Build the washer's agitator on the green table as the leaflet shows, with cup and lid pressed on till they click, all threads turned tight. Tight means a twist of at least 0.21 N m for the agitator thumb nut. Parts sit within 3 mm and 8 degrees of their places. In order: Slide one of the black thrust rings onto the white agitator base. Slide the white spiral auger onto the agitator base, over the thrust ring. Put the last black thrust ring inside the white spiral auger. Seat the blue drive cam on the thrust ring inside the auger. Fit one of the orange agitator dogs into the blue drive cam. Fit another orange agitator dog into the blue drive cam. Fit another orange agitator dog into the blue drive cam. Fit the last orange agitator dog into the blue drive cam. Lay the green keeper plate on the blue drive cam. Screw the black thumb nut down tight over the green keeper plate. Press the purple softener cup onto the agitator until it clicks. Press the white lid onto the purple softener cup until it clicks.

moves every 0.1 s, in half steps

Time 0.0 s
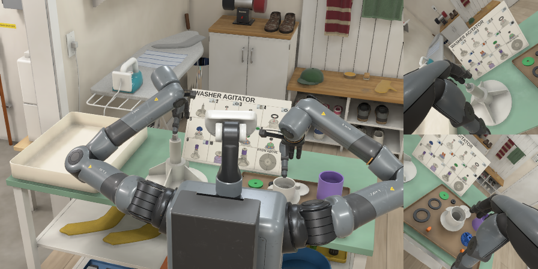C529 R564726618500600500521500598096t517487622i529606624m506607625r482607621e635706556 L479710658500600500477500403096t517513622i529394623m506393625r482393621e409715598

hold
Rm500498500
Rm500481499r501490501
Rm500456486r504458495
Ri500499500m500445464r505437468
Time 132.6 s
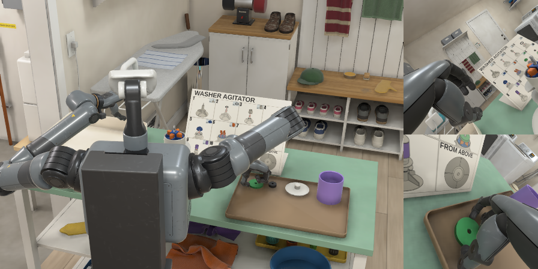C529 R550793691501600500596499528032t517513610i527580612m506544575r487540567e562691620 L428723708540581543445559441036t517480623i526427624m506427624r485427621e342737613

R500502500500500500500t500500501i500499500
R500498500t501501502i500497502m500500499r500500499
Rt501504502i500493501m500500497r500500497
Rt500507500i499492500
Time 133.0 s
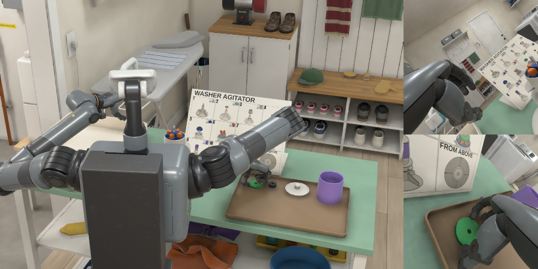C529 R550793691501600501596499528032t517513612i527580613m506544573r487540565e562691620 L428723708540581543445559441036t517480623i526427624m506427624r485427621e342737613

Rt500507500m500500497r500500497
Rt501507499i500494499m500500497r500500497
Rm500500497r500500497
Rm500500497r500500497
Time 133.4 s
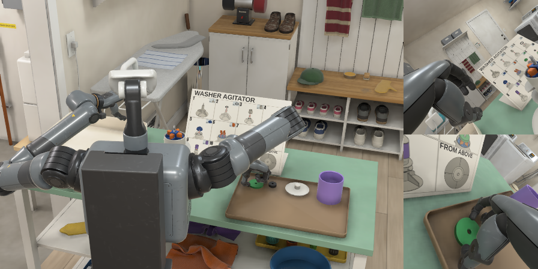C529 R550793691501600501596499528032t517513612i527579613m506544569r487540561e562691620 L428723708540581543445559441036t517480623i526427624m506427624r485427621e342737613

hold
Rm500500497r500501497
R500500500
R500496500m500500497r500501498
R500494500
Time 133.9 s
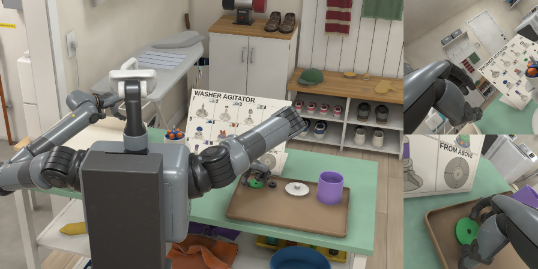C529 R550793691501600500596499528031t517513612i527579613m506544566r487541558e562691620 L428723708540581543445559441036t517480623i526427624m506427624r485427621e342737613

R500490500t501503499i500497499m500501499r500501500
R500486500m500500501r500501501
R499480502
R500470500500496500500t500504500i500495499m500500501
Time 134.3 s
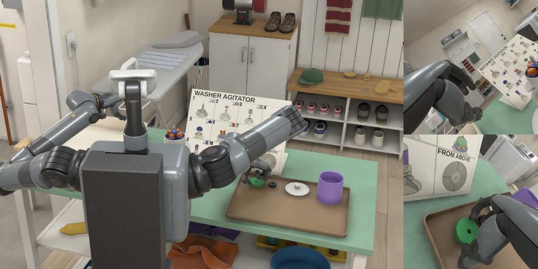C529 R550790691501600500596499528029t518515611i527578612m506544566r487542558e563690619 L428723708540581543445559441036t517480623i526427624m506427624r485427621e342737613

R498454499500492500500t500505499
R494440500500486500500i500497498m500501499r500500499
R485428500500478500500t500497497i501503497m500500509r500498508
R475420501500470500500t500499498i500501498m500499509e514460462
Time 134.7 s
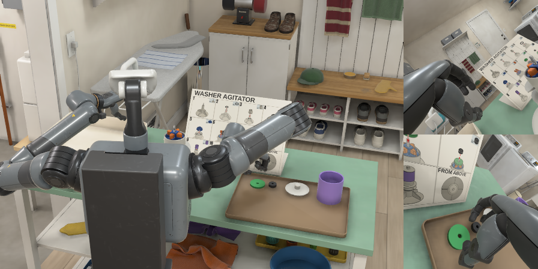C529 R549777691501600501592499538024t518518609i526574610m506544567r487541560e566684613 L428723708540581543445559441036t517480623i526427624m506427624r485427621e342737613

R460412502500464500500i500495499e509460465
R452418502498466499500t500504499i500495500e508470471
R468454502498480499500t500505500i500495500e504484485
R489486501t500505500i500495500e499494498
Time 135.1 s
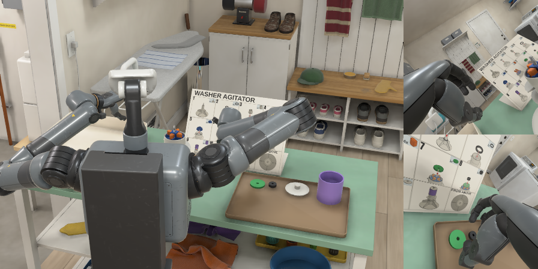C529 R540762692501600501582498558020t518520608i526571609m506543575r487540566e568678608 L428723708540581543445559441036t517480623i526427624m506427624r485427621e342737613

Ri500495500
Ri500495500
Rt499502500i499495500
Rt499503500i499495500
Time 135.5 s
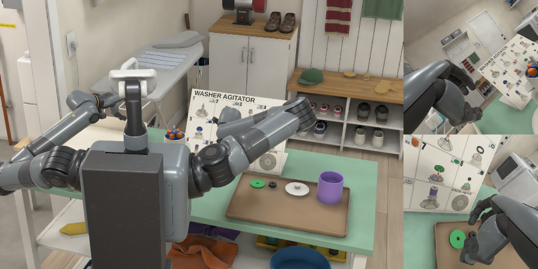C529 R541762692501600500582499558013t518524608i526564609m506544575r487540566e567678608 L428723708540581543445559441036t517480623i526427624m506427624r485427621e342737613

Rt500504500i500495500
R500500500t500504500i499495500
Rt500504500i499495500
Rt500504500i500495500
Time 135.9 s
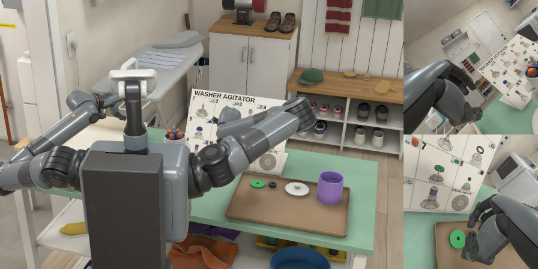C529 R540762692501600500582499558005t517528608i525558609m506544575r487540566e567678608 L428723708539581543445559441036t517480623i526427624m506427624r485427621e342737613

Rt500504499i499495499
Rt500504499i499494499
Rt500504500
Rt500504500
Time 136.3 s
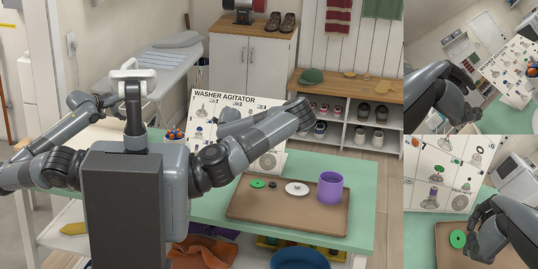C529 R540762692501600500582499558000t517533608i524551608m506544575r487540566e567678608 L428723708540581543445559441036t517480623i526427624m506427624r485427621e342737613

R504502499500502500500t500499500i501509500
R519508499500514500500t500493500i501515501
R534520499500526500500t500487500i502519500
R544544497500538500500t500484500i502518500
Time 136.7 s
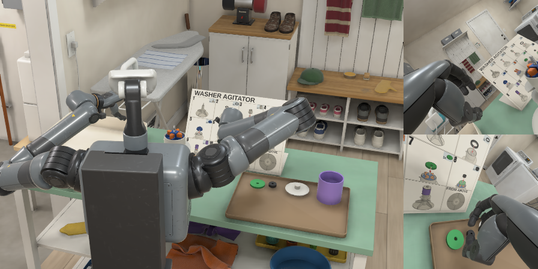C529 R544764692501600500587499549009t517528608i526565609m506544575r487540566e567679608 L428723708540581543445559441036t517480623i526427624m506427624r485427621e342737613

R547566496500548500500t500486504i501517505
R534568499500544500500t500488505
R518554501500532500500e480520536
R506528500500518500500
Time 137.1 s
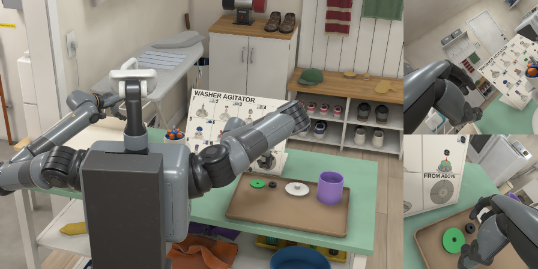C529 R552778691501600500598499521033t517512612i527581614m506544575r487540566e564684616 L429723708539581543445559441036t517480623i526427624m506427624r485427621e342737613

R501506498
hold
hold
R502518501
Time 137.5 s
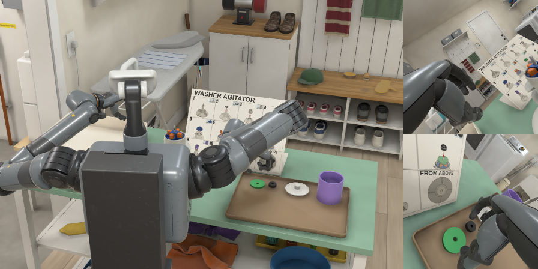C529 R552778691501600500598499518035t517511613i527581614m506544575r487540566e564685617 L428723708540581543445559441036t517480623i526427624m506427624r485427621e342737613

R501536502
R502544501
R502546499500498500500
R500540500
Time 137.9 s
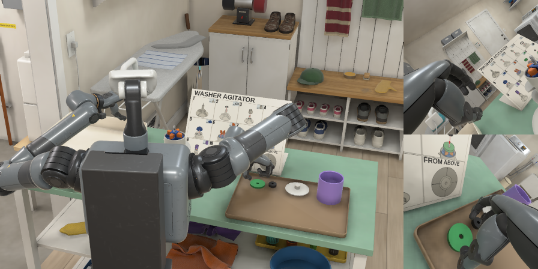C529 R552787691501600500598499519035t517511613i527581614m506544575r487540566e563689619 L428723708539581543445559441036t517480623i526427624m506427624r485427621e342737613

R500534500
R500526500
R500520500
hold
